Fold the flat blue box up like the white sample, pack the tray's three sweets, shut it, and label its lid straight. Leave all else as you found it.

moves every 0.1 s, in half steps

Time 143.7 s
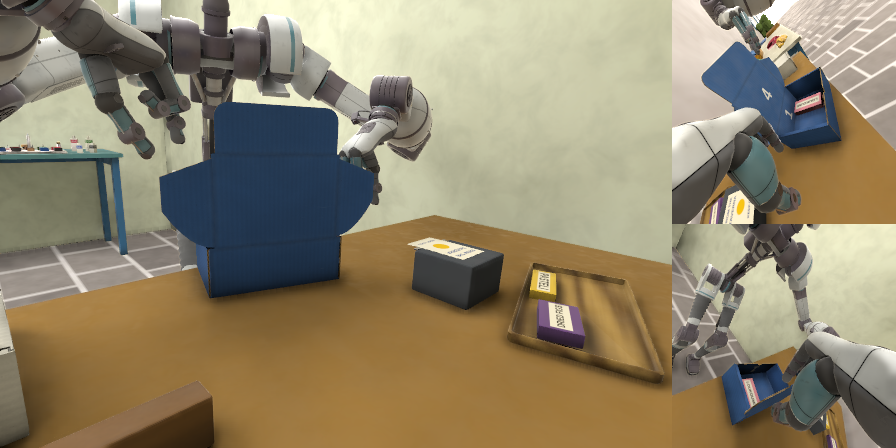C514 R440503384530594519533471590023t521528653i522588655m509555593e344487421 L519533448512599491557500582045t522487653i521397655m509446593e563503577

L570500487502468499500
L565498476500466500500
L561498465499464498500
L556500454499464498500
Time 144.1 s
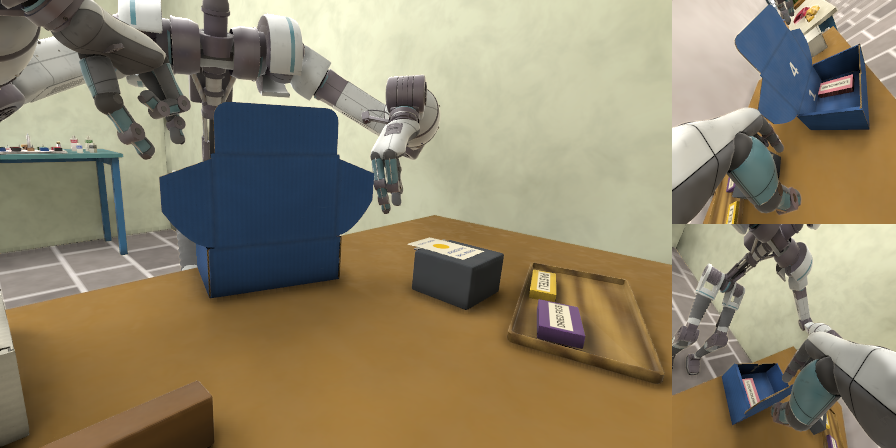C514 R440503384529594519533471590023t521528653i522588655m509555593e344487421 L533533444514599495535500594045t522487653i521397655m509446593e564503577

L552500444499462498500
L550500436499462498500
L548498433501460497500
L545498432501460497500
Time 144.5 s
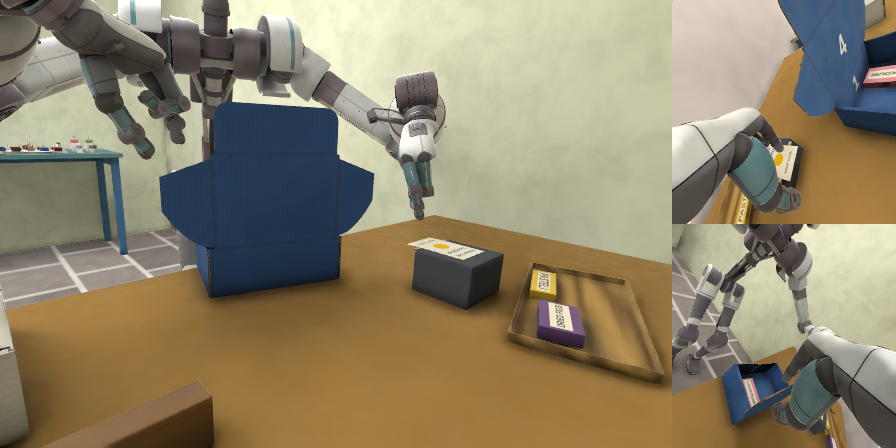C514 R440503384529594519533471590023t521528653i522588655m509555593e344487421 L544533432515599499508500600045t522487653i521397655m509446593e561507566

L545498432499460498500
L546500434499462498500
L548498433499462498500
L547498431501460497500
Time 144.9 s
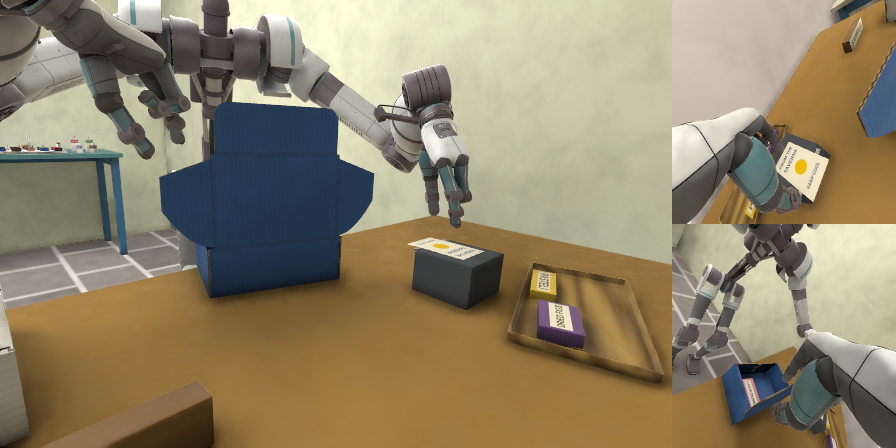C514 R440503384529594519533471590023t521528653i522588655m509555593e344487421 L554533419514599503481499598045t522487653i521397655m509446593e556511551

L547498431501460497500
L545500432500460496500
L546500434498460497500
L546498434499462498500
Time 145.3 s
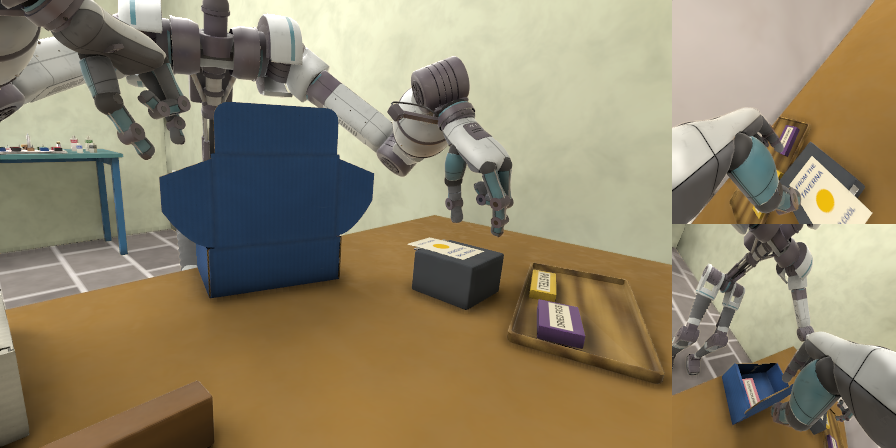C514 R440503384529594519533471590023t521528653i522588655m509555593e344487421 L564533406513599508453499588045t522487653i521397655m509446593e550511534

L547498431499462498500e474480415
L547498431501460497500
L547498431500460496500
L547498431500460496500
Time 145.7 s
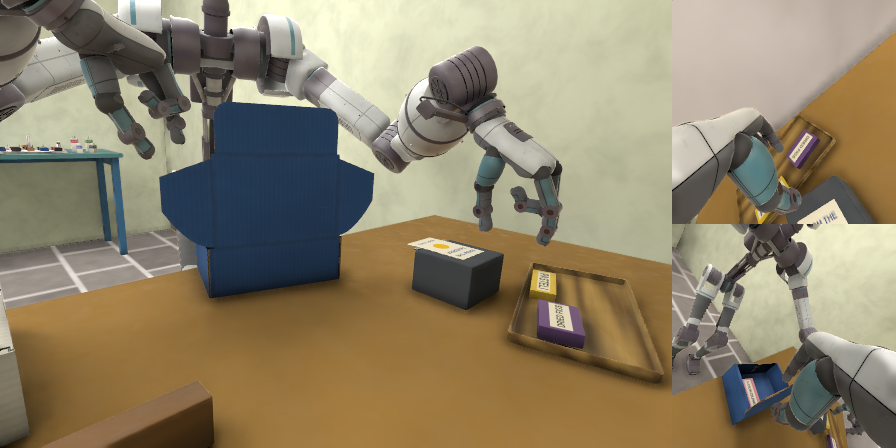C514 R440503384529594519533471590023t521528653i522588655m509555593e344487421 L574532392510599511430499572045t522487653i521397655m509446593e544507516

L548498433499462498500
L546498434499462498500
L540498443500468496500
L528498454500474496500
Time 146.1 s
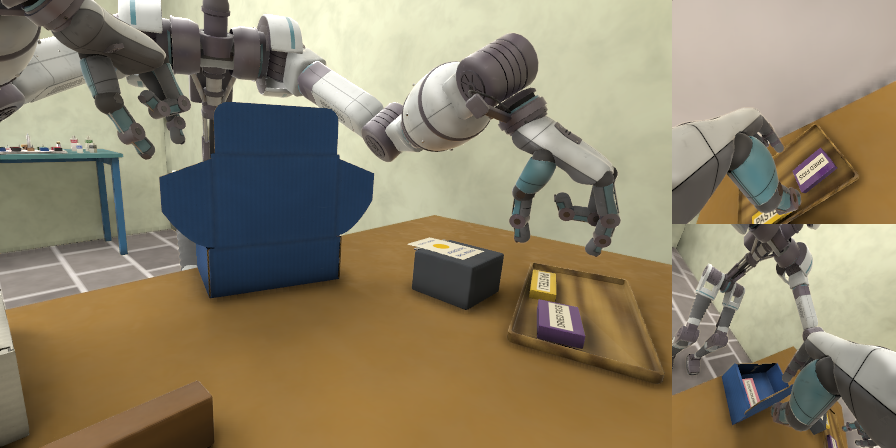C514 R440503384529594519533471590023t521528653i522588655m509555593e344487421 L583532379506599514414498551045t522487653i521397655m509446593e535497497

L516498476
hold
L500500500499500498500
L499498498
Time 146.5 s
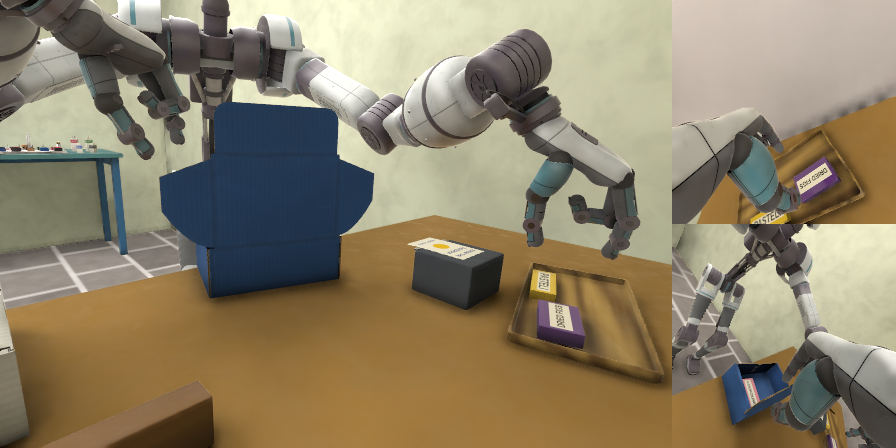C514 R440503384529594519533471590023t521528653i522588655m509555593e344487421 L585532376507599514411499546045t522487653i521397655m509446593e533494493

hold
hold
hold
hold
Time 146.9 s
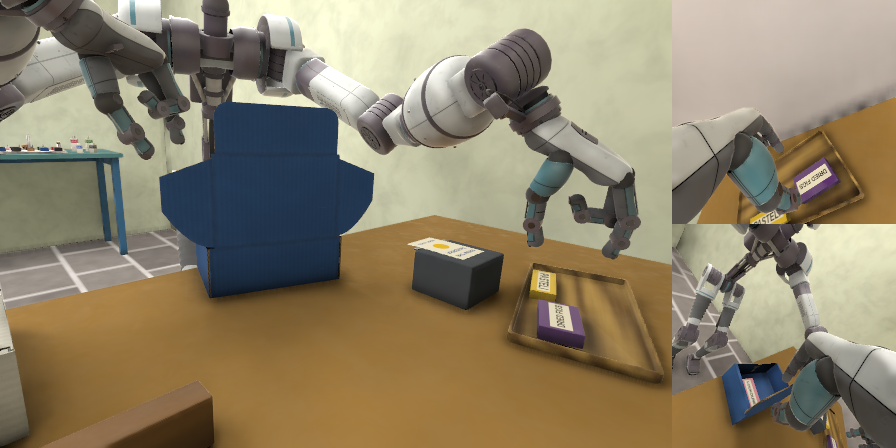C514 R440503384529594519533471590023t521528653i522588655m509555593e344487421 L585532376507599514411500546045t522487653i521397655m509446593e533493493

L500500500
hold
hold
L501524497
L501548497
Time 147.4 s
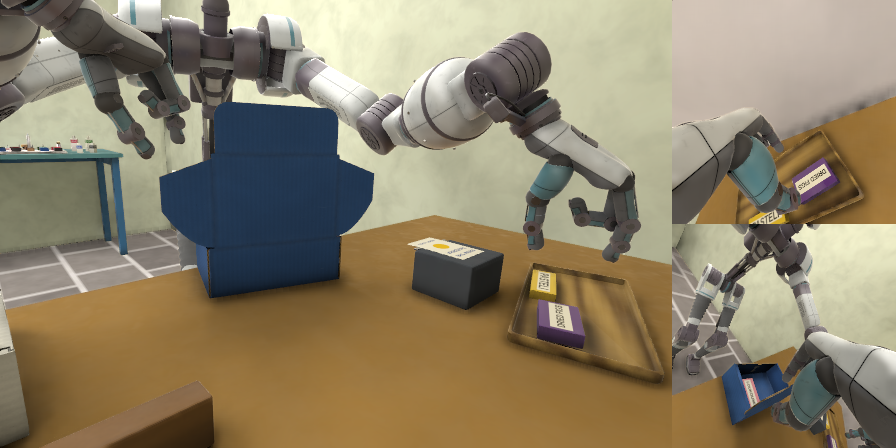C514 R440503384529594519533471590023t521528653i522588655m509555593e344487421 L585535376507599514411500546045t522487653i521397655m509446593e532494492

L503574498
L505580497
L503578498500502500500e490516499
L501568497e491514501
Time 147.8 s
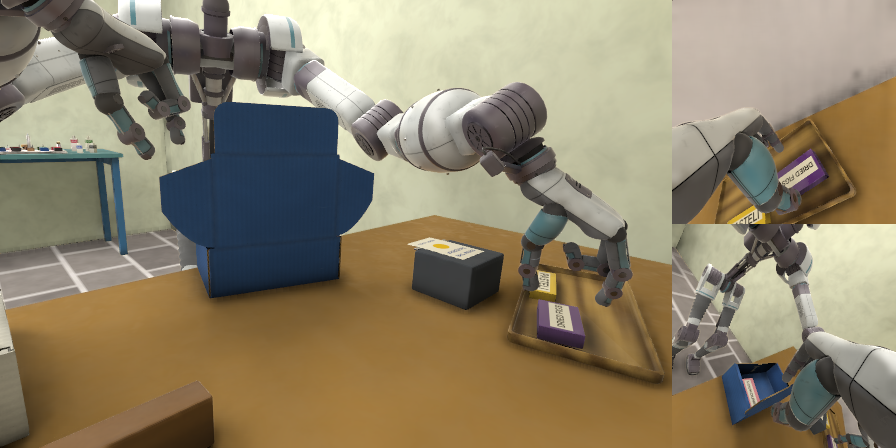C514 R440503384529594519533471590023t521528653i522588655m509555593e344487421 L586551375507599514411499546045t522487653i521397655m509446593e529497492

L500560500e490512499
L498552501499500498500t500498500i500502500
L500532500t500494500i500505500
L500516500t500491500i500508500
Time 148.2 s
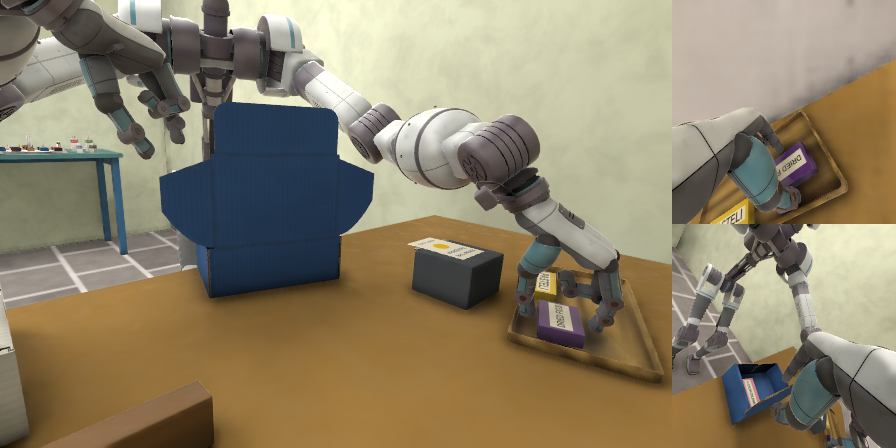C514 R440503384529594519533471590023t521528653i522588655m509555593e344487421 L586560375507599514411500546040t522484653i521401655m509446593e527499491

Lt500489500i501510500
Lt500499500i500501500
Lt500499500i500502500m500500498
Lt500496499i500505499m500501496
Lt500491499i501510499
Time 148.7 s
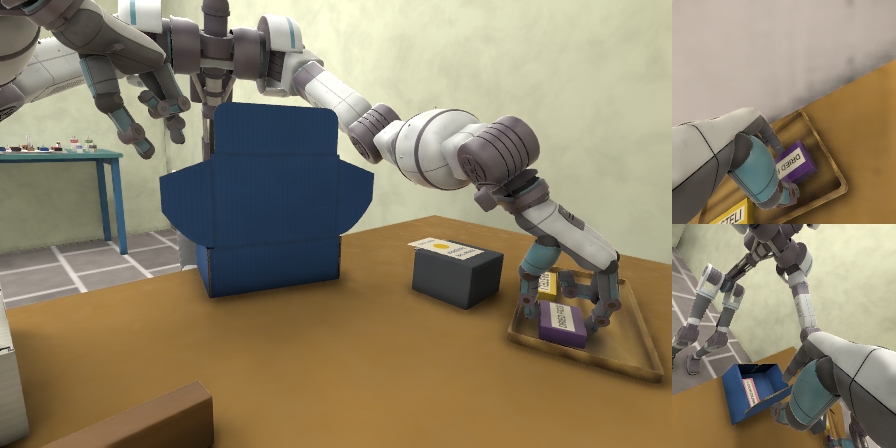C514 R440503384529594519533471590023t521528653i522588655m509555593e344487421 L586560375507599514411500546032t522479653i522406655m509446591e527499491

Lt500490499i501510499m500500496
Lm500500496
Lt501490499i501509499m500500496
Lm500500496
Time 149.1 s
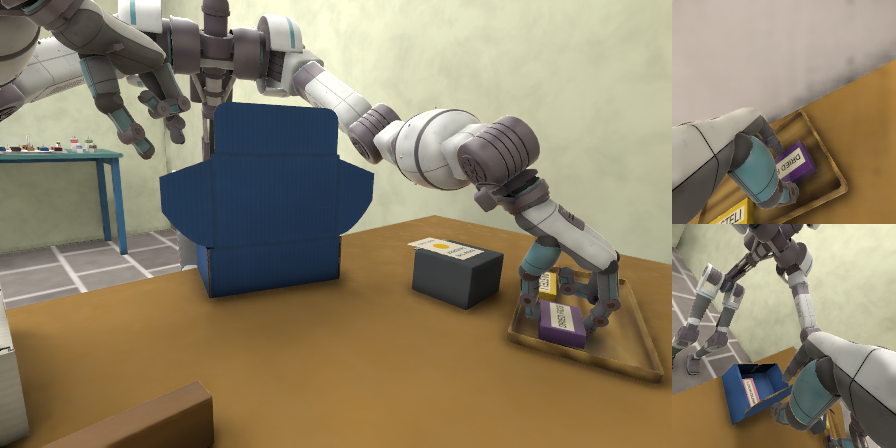C514 R440503384529594519533471590023t521528653i522588655m509555593e344487421 L586560375507599514411500546030t521478653i522407655m509446586e527499491

Lm500500496
hold
Lm500500496
hold
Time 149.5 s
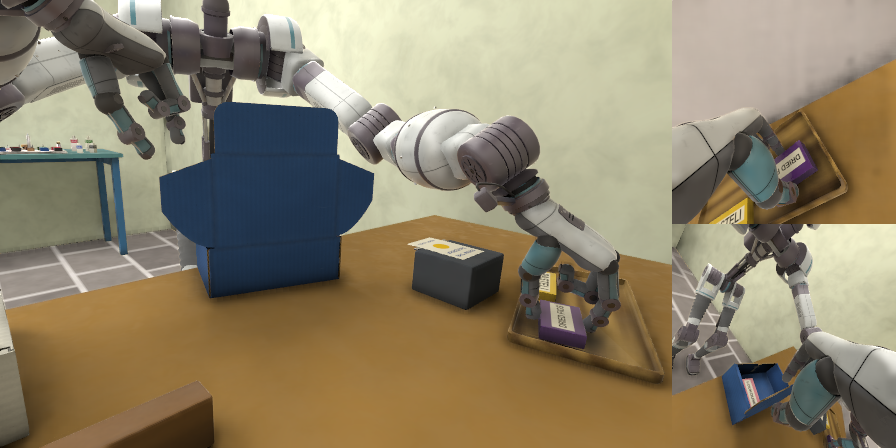C514 R440503384529594519533471590023t521528653i522588655m509555593e344487421 L586560375507599514411500546030t522478653i522407655m509446581e527499491

L501498502
Lm500498499
hold
hold
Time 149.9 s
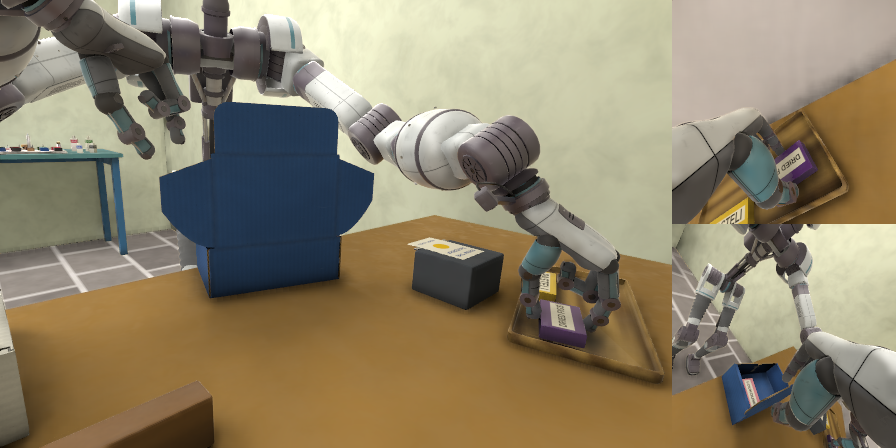C514 R440503384529594519533471590023t521528653i522588655m509555593e344487421 L586560375507599514411500546031t522478653i522407655m509444579e527500492

L500486500
L500468500
L502440499
L500420500
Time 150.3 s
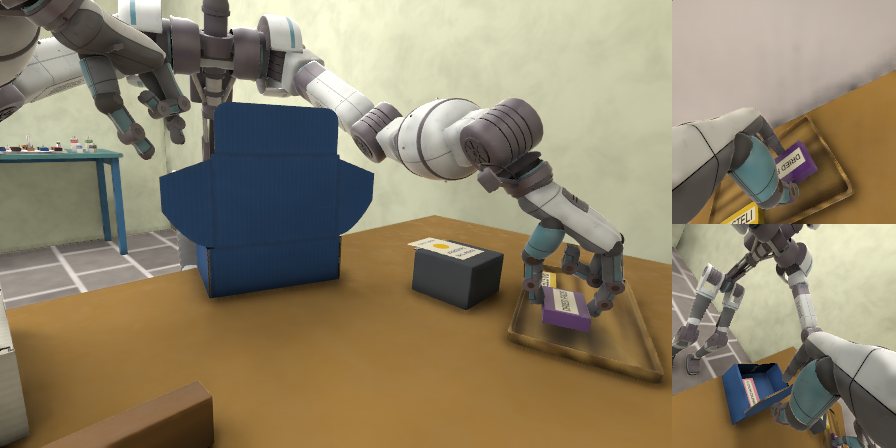C514 R440503384529594519533471590023t521528653i522588655m509555593e344487421 L586551375508599514411500546031t522478653i522407655m509444579e529499492

L495412503500502500500
L490420511501506502500
L485434521501512502500
L478448533500520500500e540516550
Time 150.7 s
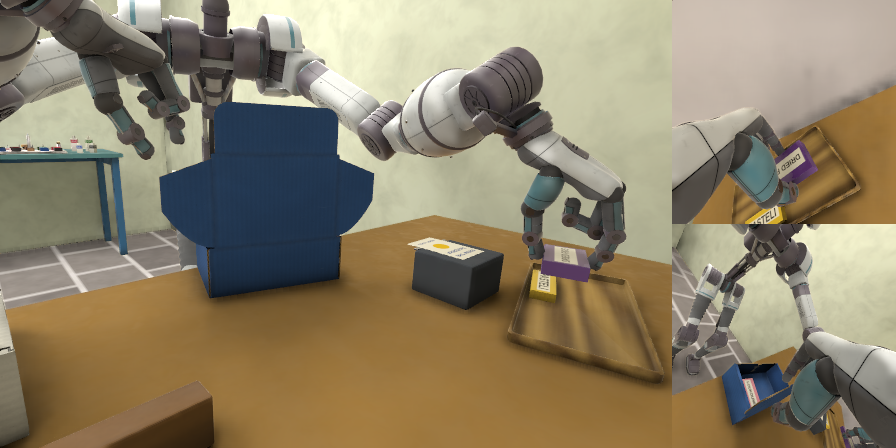C514 R440503384530594519533471590023t521528653i522588655m509555593e344487421 L583536378508599513414500552031t522478653i522407655m509444579e534497496

L467470546500526500500
L459482556501532502500
L452494563501538502500
L449498566501540502500
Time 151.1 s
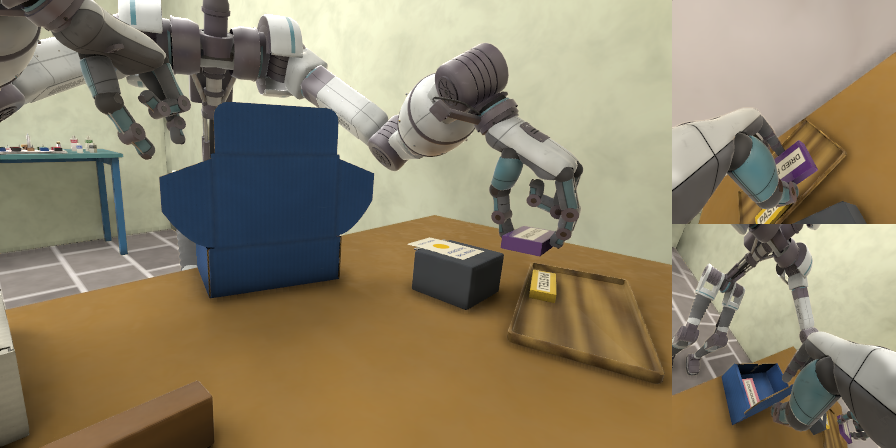C514 R440503384530594519533471590023t521528653i522588655m509555593e344487421 L575532390512599510429501571031t522478653i522407655m509444579e542505512

L449502569501540502500
L450502568502540503500
L450502568502540503500e534514585
L449502566501540502500e534508585
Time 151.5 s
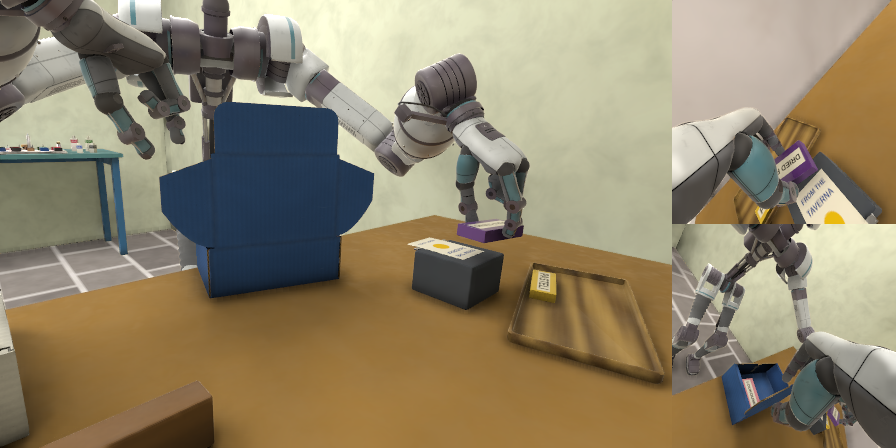C514 R440503384530594519533471590023t521528653i522588655m509555593e344487421 L565532403515599507452501588031t522478653i522407655m509444579e549511530

L448502568501540502500
L449502569502540503500
L450500568502540503500
L450502568501540502500
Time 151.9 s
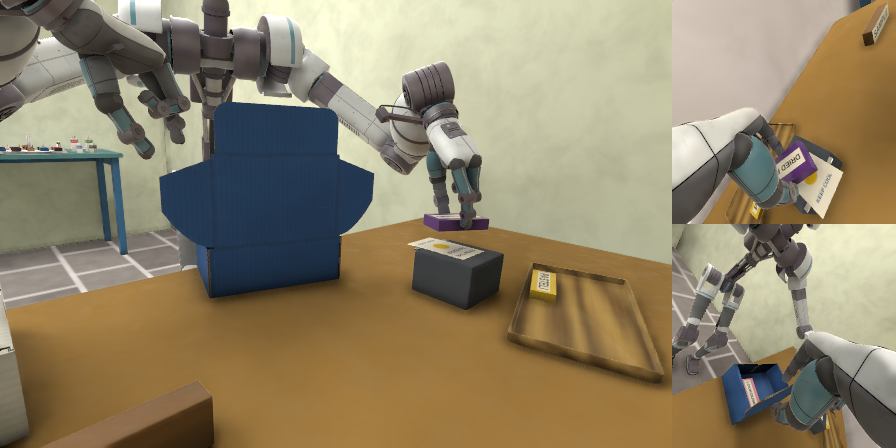C514 R440503384530594519533471590023t521528653i522588655m509555593e344487421 L554532417516599503478500598031t522478653i522407655m509444579e555512547

L450502568501540502500
L450502568502540503500
L450500568500540504500
L450500568499540503500
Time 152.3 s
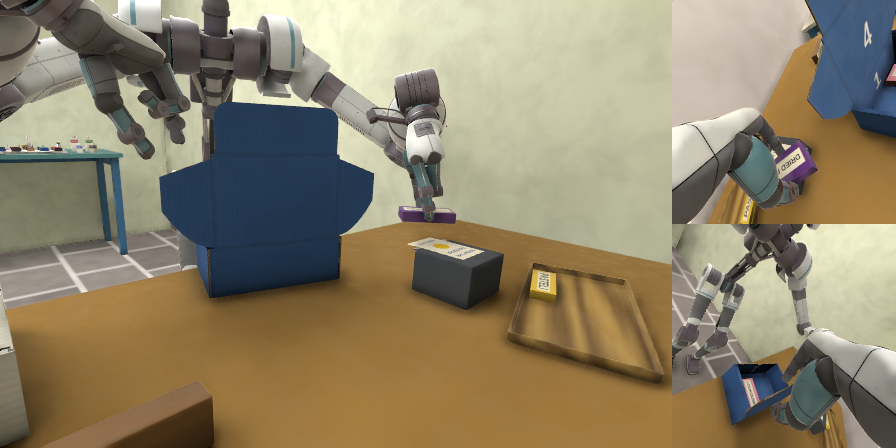C514 R440503384530594519533471590023t521528653i522588655m509555593e344487421 L544532431516599499507500600031t522478653i522407655m509444579e559509563

L449502566501540502500
L450502564501540502500
L447502559502540503500
L444500551502540503500
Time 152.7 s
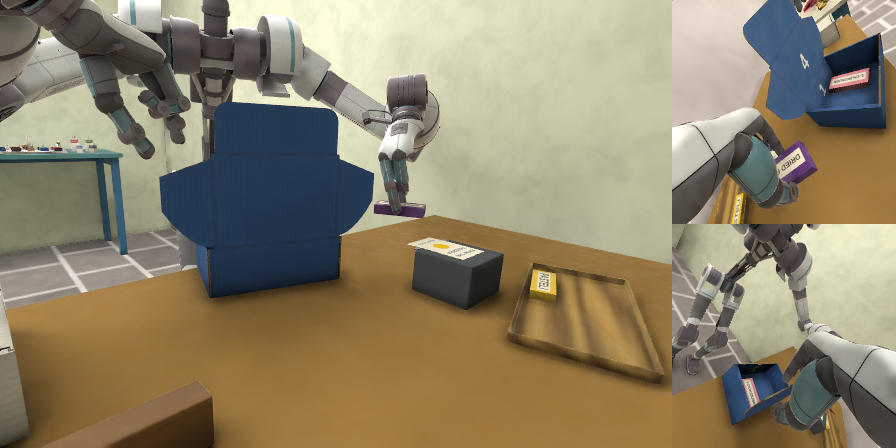C514 R440503384530594519533471590023t521528653i522588655m509555593e344487421 L535533442516599495531500595031t522478653i522407655m509444579e563504576

L439502538501540502500
L434502527501538502500
L428502514501538502500
L424502502501536502500
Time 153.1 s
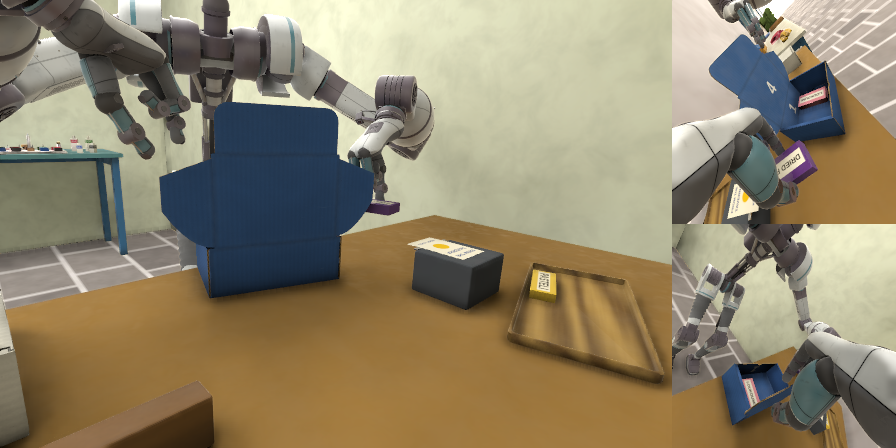C514 R440503384529594519533471590023t521528653i522588655m509555593e344487421 L519533449514599491559500581031t522478653i522407655m509444579e564503578

L417504490501536502500
L412504479501536502500
L408502465501536502500
L404504458501534502500
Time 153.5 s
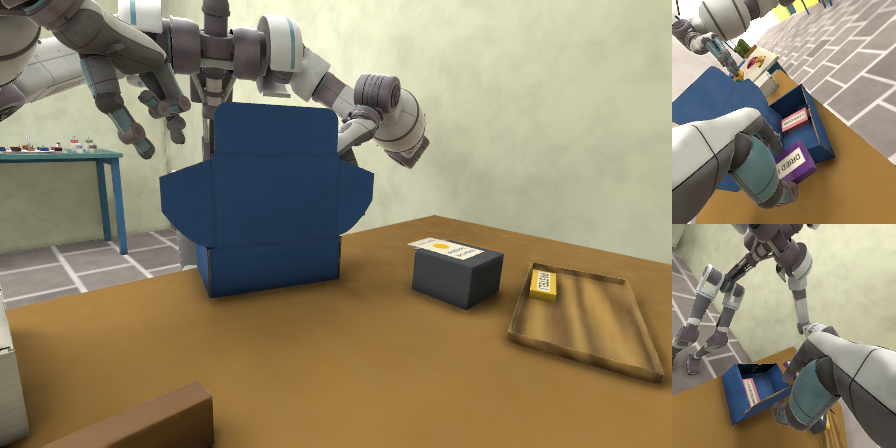C514 R440503384529594519533471590023t521528653i522588655m509555593e344487421 L501534444510599488577500564031t522478653i522407655m509444579e560509566

L401504450501534502500
L405508448500532500500
L420518451500526500500
L442532456500518500500
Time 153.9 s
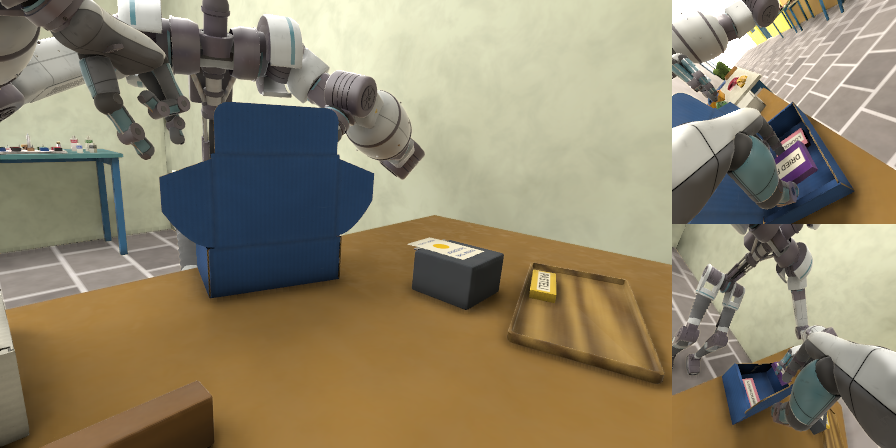C514 R440503384529594519533471590023t521528653i522588655m509555593e344487421 L483537433508599487589499546031t522478653i522407655m509444579e552515546

L468550463498510501500
L487564471
L500572481
L502568487
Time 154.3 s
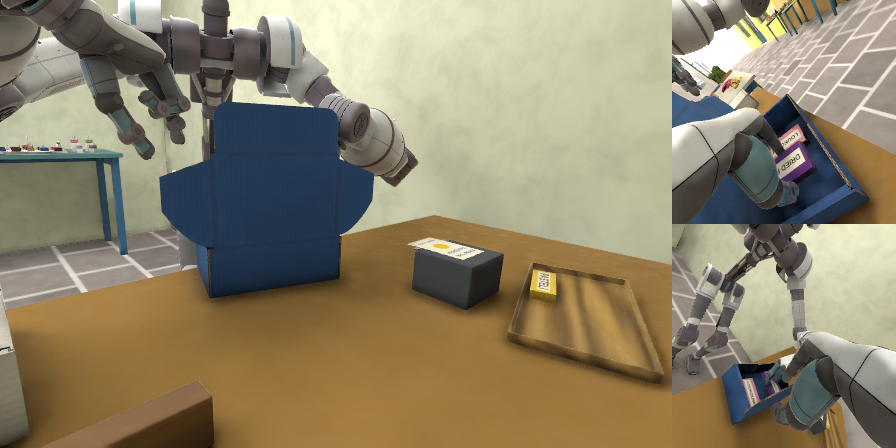C514 R440503384529594519533471590023t521528653i522588655m509555593e344487421 L480550428507599486590500544031t522478653i522407655m509444579e547520542

L503560493
L501550497500500500500
L501536502
L500522500
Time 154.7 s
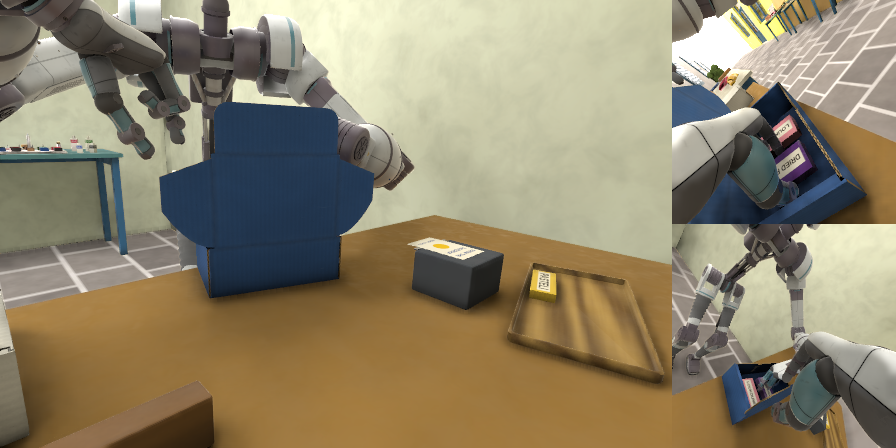C514 R440503384529594519533471590023t521528653i522588655m509555593e344487421 L480559427507599486590500543031t522478653i522407655m509444579e544523544

L500510500
L500504500
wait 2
Lt500495499i501505499
Lt501500500i500501500
Lt500501500i500499500
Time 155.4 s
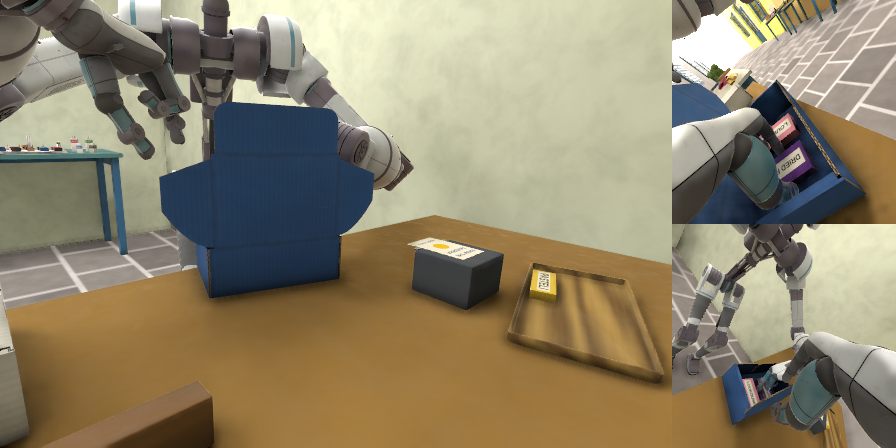C514 R440503384529594519533471590023t521528653i522588655m509555593e344487421 L480560427507599486590500544032t522478653i522407655m509444579e544524544

hold
Lt500501500i500499500
Lt500501500i500499500
Lt500505500i500495500m500500501
Lt500506500i500493500m500501506
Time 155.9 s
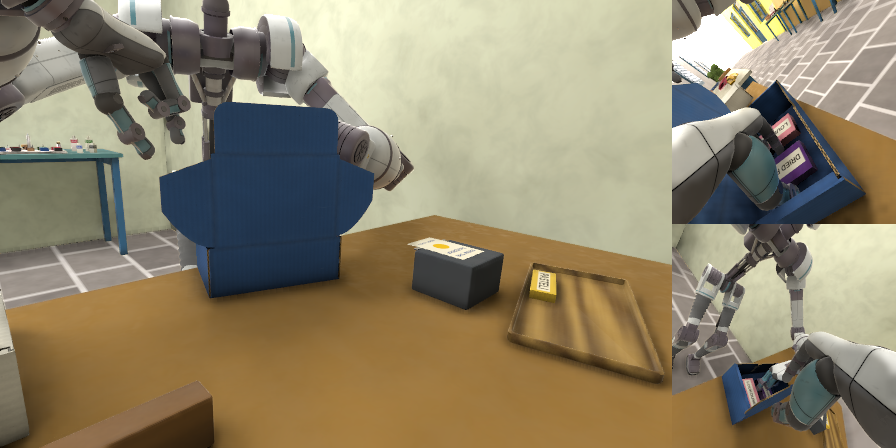C514 R440503384529594519533471590023t521528653i522588655m509555593e344487421 L480560427507599486590500544038t522482653i522402655m509444580e544524544

Li500495500m500502509
Lt500502500m500502509
Lm500500507
Lm500499505
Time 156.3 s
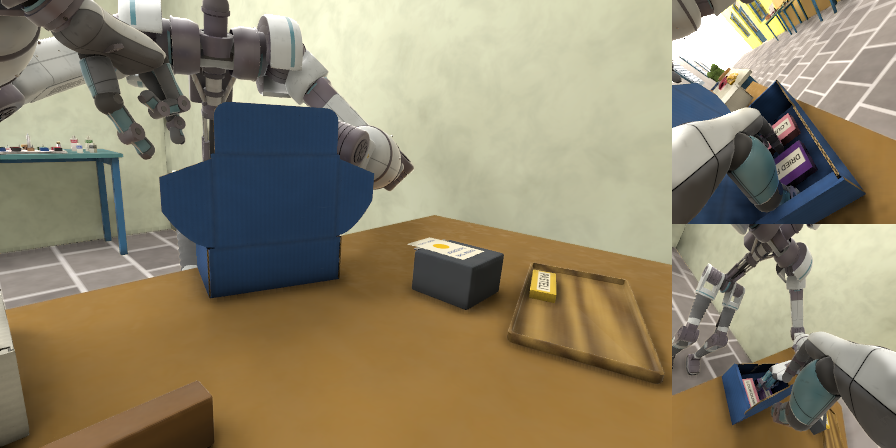C514 R440503384529594519533471590023t521528653i522588655m509555593e344487421 L480560427507599486590500544042t522485653i522400655m509446591e544524544

Lt499500500
Li500498500
L500498500
L500494500
L498476501i499498500
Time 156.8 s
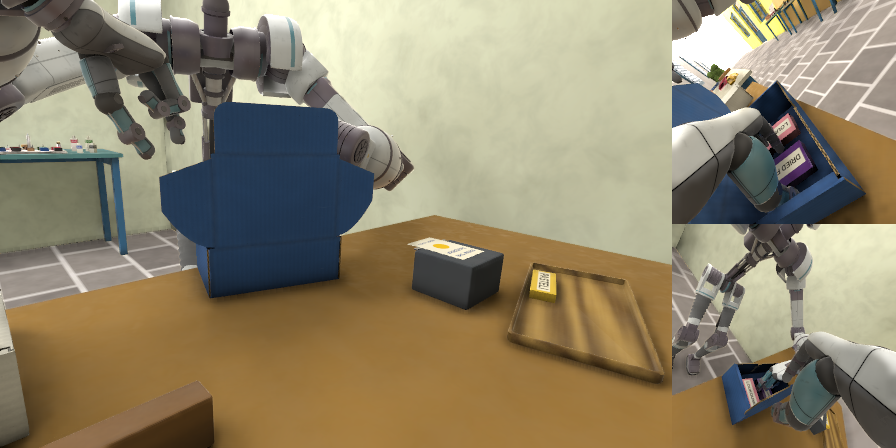C514 R440503384529594519533471590023t521528653i522588655m509555593e344487421 L480560427507599486590500544043t521485653i522399655m509445592e544524544

L498452504i499499500
L500430507i500501500
L501418513
L509416523500498500500t500496500i500503500
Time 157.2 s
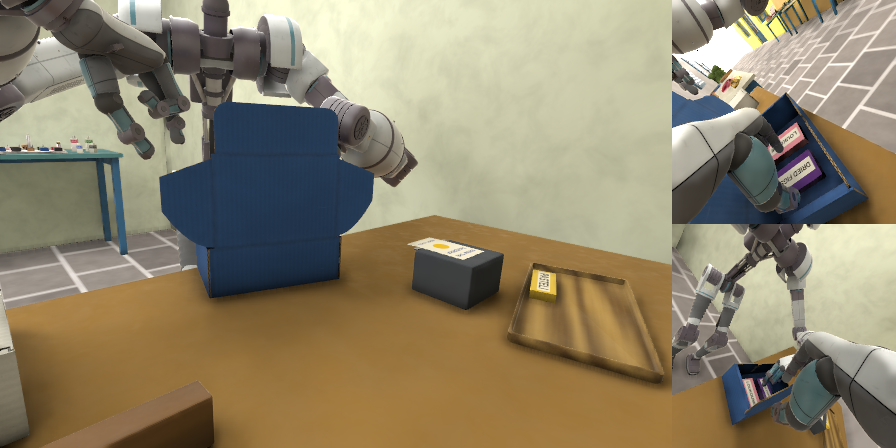C514 R440503384529594519533471590023t521528653i522588655m509555593e344487421 L480547429507599486590500544043t521485653i521399655m509445592e547520543

L522420531500492500500t500495500i500505500
L544440541501484502500i500505500
L570466549501476502500i500503500
L589488553501468502500t501489499i502511499m500501498
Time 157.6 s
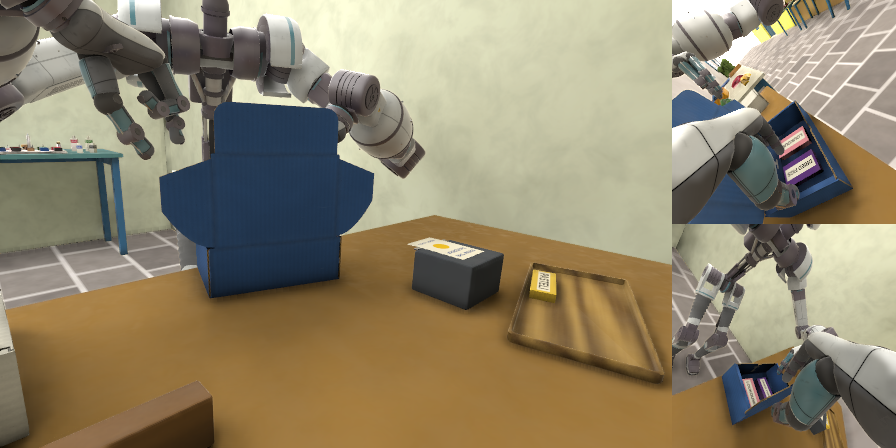C514 R440503384530594519533471590023t521528653i522588655m509555593e344487421 L489534437508599487585500553036t521481653i521403655m509445592e554514551

L597494551500464500500t500499500i500501500m500500501
L596496544502464499500t500501500i500499500m500500501
L591496538502464499500
L588498528500462500500
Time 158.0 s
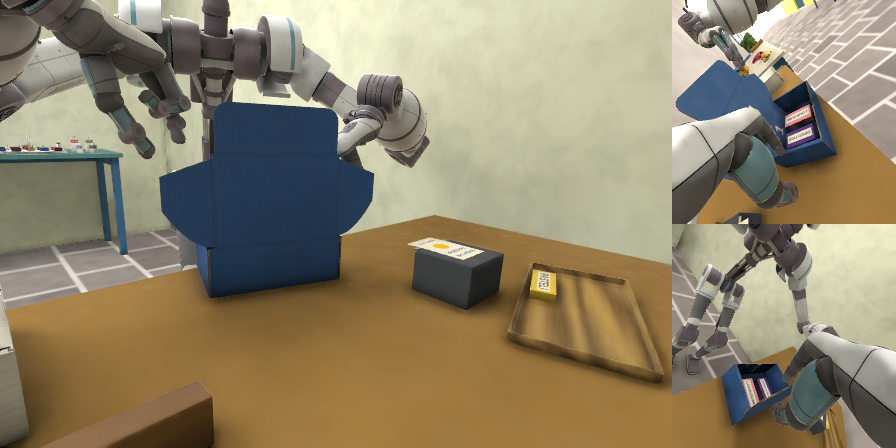C514 R440503384530594519533471590023t521528653i522588655m509555593e344487421 L508533446511599490569500573033t521479653i522405655m509445593e561507570

L585498520500462500500
L582498511500462500500
L579498503500464500500
L576500493501462497500
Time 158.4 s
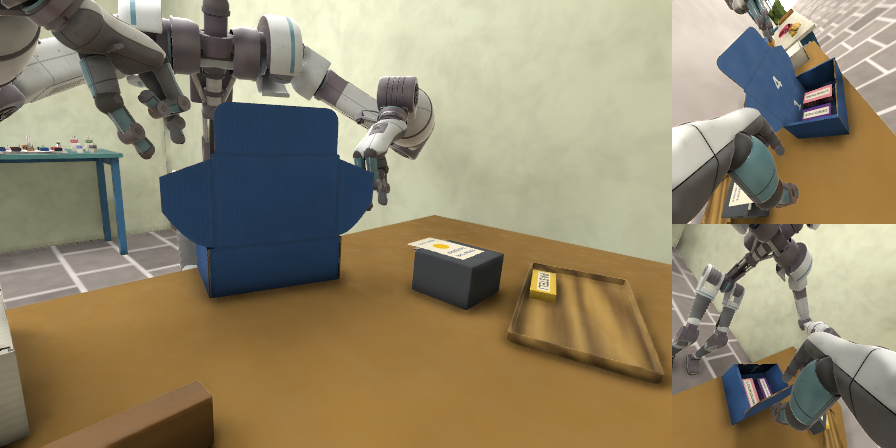C514 R440503384530594519533471590023t521528653i522588655m509555593e344487421 L526533449513599493547500588033t521479653i522405655m509445593e564502580

L571500482501462497500
L567500475499462498500
L565500469500462500500
L566500466500460500500
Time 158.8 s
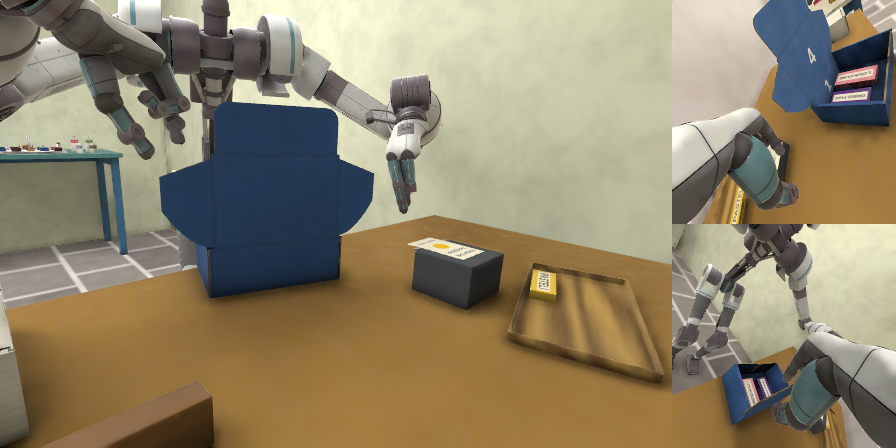C514 R440503384529594519533471590023t521528653i522588655m509555593e344487421 L540533445514599497521500598033t521479653i522405655m509445593e564503579

L564500463499460498500
L564500463501462497500
L564500463501462497500
L565498465501462497500
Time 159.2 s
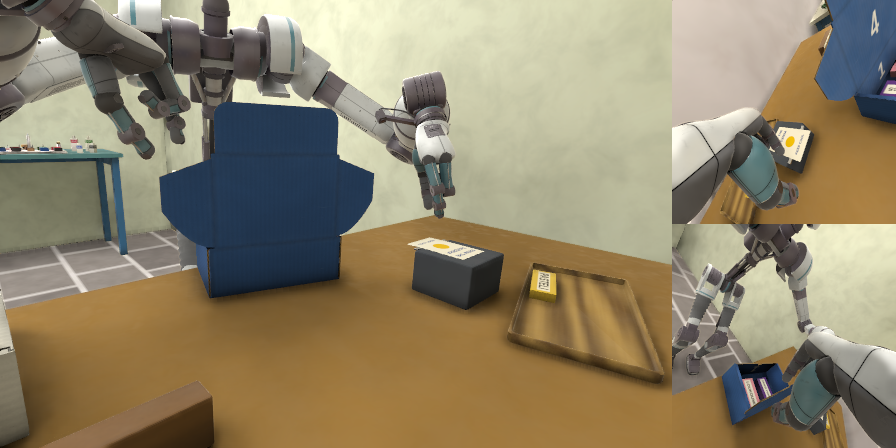C514 R440503384529594519533471590023t521528653i522588655m509555593e344487421 L552533438515599501497499600033t521479653i522405655m509445593e562506572

L565500465499460498500
L564500463499460498500
L564500463501462497500
L564498463501462497500
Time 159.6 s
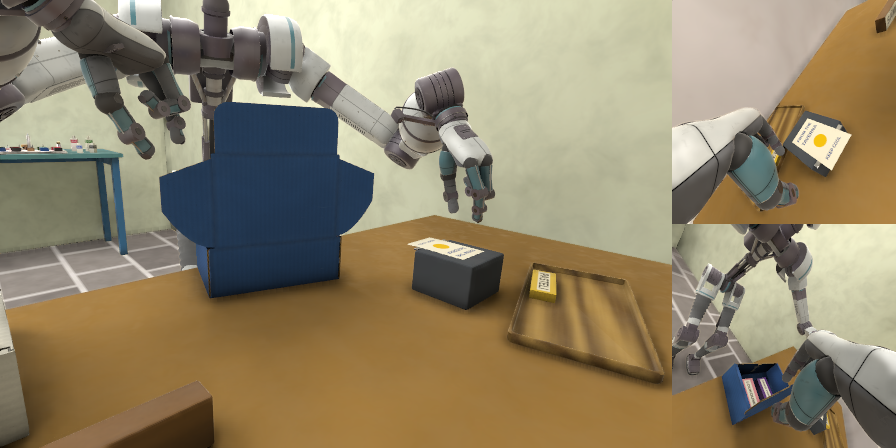C514 R440503384529594519533471590023t521528653i522588655m509555593e344487421 L566533431514599505469499595033t521479653i522405655m509445593e559509562

L564500463501462497500
L564500463499460498500
L564498463499460498500e490496438
L564500463501462497500
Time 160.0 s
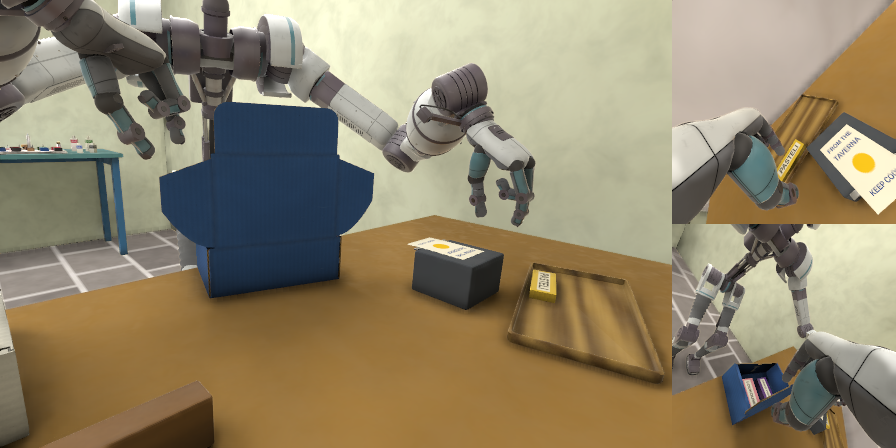C514 R440503384529594519533471590023t521528653i522588655m509555593e344487421 L581533423511599509441499580033t521479653i522405655m509445593e557510550

L564500463501462497500
L564500463501462497500
L564498463501462497500
L559498466501464497500
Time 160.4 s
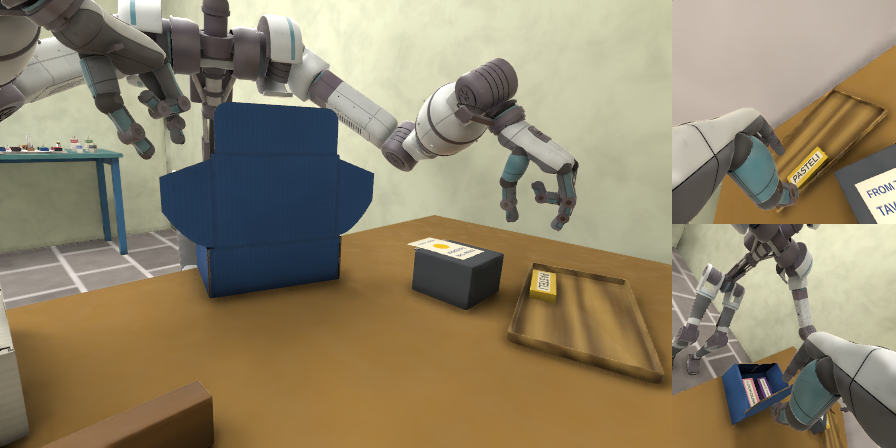C514 R440503384529594519533471590023t521528653i522588655m509555593e344487421 L594533416509599512421499562033t521479653i522405655m509445593e554507536

L548500471501470497500
L532500480501480497500
hold
hold
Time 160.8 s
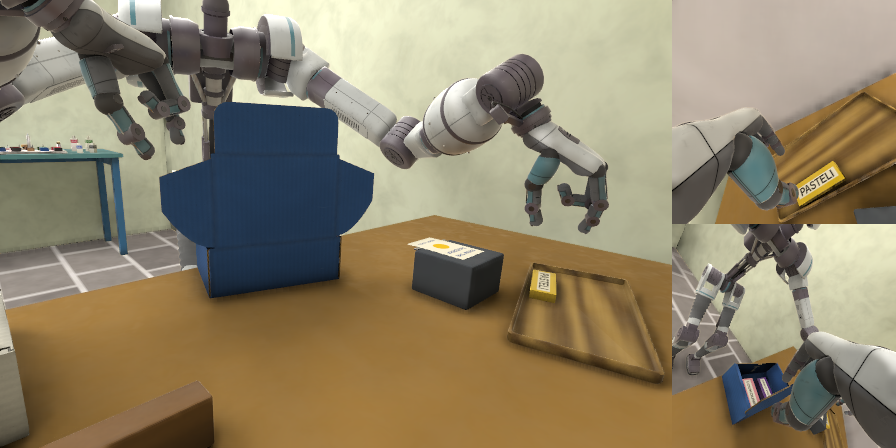C514 R440503384529594519533471590023t521528653i522588655m509555593e344487421 L602533412507599514413499548033t521479653i522405655m509445593e552505527

L497500499
hold
hold
hold
L499502498
